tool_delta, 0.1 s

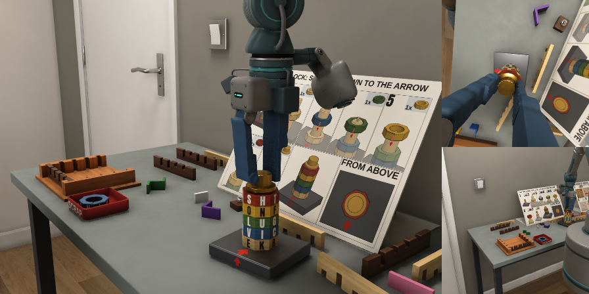R 73 205 672, 0 100 1, 81 0 59, 31. Base. Camera 340, 0 24 97, 100 0 0

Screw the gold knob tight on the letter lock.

R492498500500499554469 B500500500
